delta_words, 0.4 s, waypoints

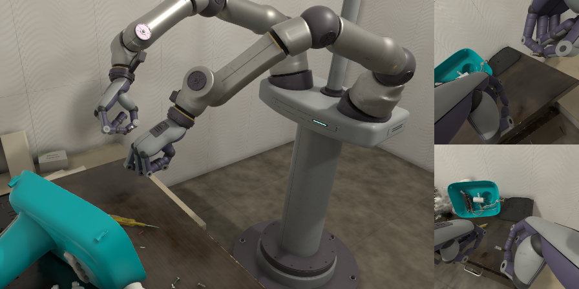R -195 499 906, 49 78 -40, -76 15 -64, 0, tips 17 42 113, 23 56 114, 5 32 79, -11 28 71. L -128 552 815, -4 100 0, 83 3 56, 0, tips 18 -41 112, 24 -60 114, 6 -32 86, -11 -28 76. Camera 1340, 3 49 87, 100 -5 0

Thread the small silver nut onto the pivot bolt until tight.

R right 15 up 4 near 20t501508495i500495498m500500500r500500499 L right 4 up 34 near 13 tipaway 7 cw 2 tipleft 10t500499499i500503499m500500500r500500500
